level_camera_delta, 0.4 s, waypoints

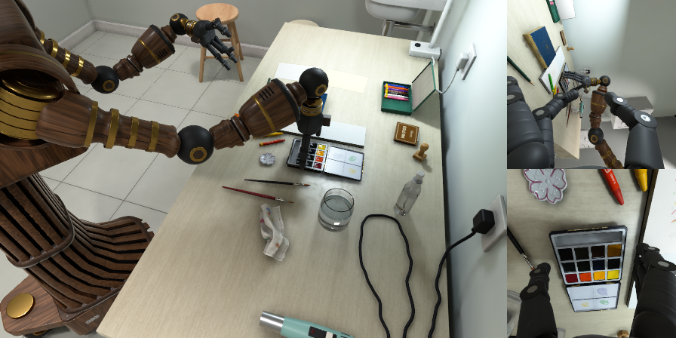R 160 732 751, 4 100 2, 28 -3 96, 126, tips 0 -75 145, 23 73 146, 0 73 147, -23 73 147. L -89 571 1108, 81 -1 -58, -11 -98 -14, 39, tips 0 29 145, 23 -103 129, 0 -28 146, -23 -101 131. Camera 1599, -1 74 67, 100 1 0

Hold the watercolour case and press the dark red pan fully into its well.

R485445500502500477500t500500500i500500500m500500500r500500500 L498500501500500500499t500500500i500500500m500500500r500498498
